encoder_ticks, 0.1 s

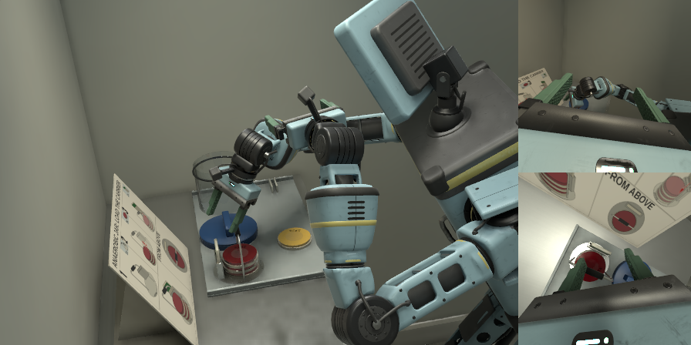R joints 98 35 -61 99 -125 92 5, 618 -184 164, 46 3 -89, 67 -67 32, 69. L joints 99 25 -25 122 -95 63 18, 427 19 512, 26 -96 -7, -96 -27 7, 110. Torso joints 401. Base. Camera 526 1376 1098, -1 -89 -46, -99 6 -10
3163,2448,1358,3176,621,3097,2105,69,3179,2333,1766,3432,963,2768,2249,110,401,0,0,2048

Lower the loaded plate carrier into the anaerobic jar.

3173,2489,1324,3240,646,3081,1916,43,3179,2333,1766,3432,963,2769,2249,110,401,0,0,2048
